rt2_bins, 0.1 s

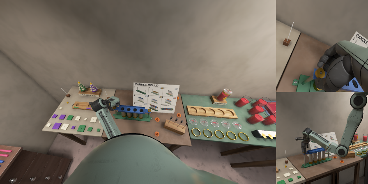R 576 117 168, 0 0 -100, 83 -55 0, 30, tips 17 31 148, 31 79 149, 7 81 150, -13 50 72. Base. Camera 105 -13 923, 62 -11 -78, -17 -99 0

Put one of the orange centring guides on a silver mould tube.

0 128 128 132 128 128 128 184 128 128 128 128 127 129 128 128 128 128 128 129 128 128 128
